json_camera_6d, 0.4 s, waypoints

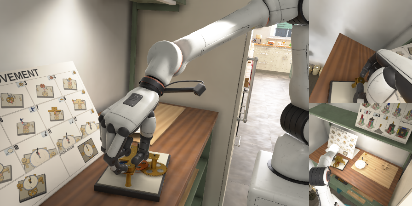R -62 157 607, -11 97 24, -63 12 -77, 7, tips 23 46 153, 25 86 156, 9 62 101, -14 57 90, -30 56 81. Camera 390, 7 -96 -29
{"arm": {"position": [-0.062, 0.157, 0.607], "rotation": [0.771, 0.231, -0.594, -0.628, 0.120, -0.769], "gripper": 0.007, "thumb": [0.023, 0.046, 0.153], "index": [0.025, 0.086, 0.156], "middle": [0.009, 0.062, 0.101], "ring": [-0.014, 0.057, 0.090], "little": [-0.030, 0.056, 0.081]}}

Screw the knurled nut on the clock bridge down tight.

{"arm": {"position": [-0.061, 0.156, 0.608], "rotation": [0.533, 0.283, -0.798, -0.836, 0.032, -0.547], "gripper": 0.000, "thumb": [0.026, 0.060, 0.148], "index": [0.027, 0.072, 0.150], "middle": [0.009, 0.062, 0.093], "ring": [-0.014, 0.058, 0.083], "little": [-0.030, 0.058, 0.076]}}
